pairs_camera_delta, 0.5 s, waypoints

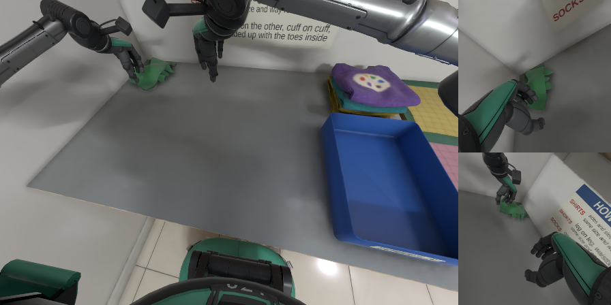R -52 -214 396, -2 42 91, -40 -83 37, 36, tips 15 21 125, 21 72 126, 4 72 125, -13 73 121, -28 75 109. L -330 -286 552, 4 49 87, 4 87 -49, 39, tips 15 -20 125, 21 -74 126, 4 -75 125, -13 -75 122, -28 -77 109. Base. Head 9 43. Camera 392, -4 -54 -84

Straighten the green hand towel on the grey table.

R: position x=+0 y=+0 z=+0 grip=-1 thumb thumb_x=+0 thumb_y=+0 thumb_z=+0 index index_x=+0 index_y=+0 index_z=+0 middle middle_x=+0 middle_y=+0 middle_z=+0 ring ring_x=+0 ring_y=+0 ring_z=+0 little little_x=+0 little_y=+0 little_z=+0 | L: position x=-16 y=-15 z=+50 rotation rx=+0.0 ry=-3.5 rz=-5.3 grip=-1 thumb thumb_x=+0 thumb_y=+0 thumb_z=+0 index index_x=+0 index_y=+1 index_z=+0 middle middle_x=+0 middle_y=+1 middle_z=+0 ring ring_x=+0 ring_y=+0 ring_z=+0 little little_x=+0 little_y=+0 little_z=+0 | base forward=+0 left=+0 turn_left=+0.0 | head pan=-0.1 tilt=+0.0
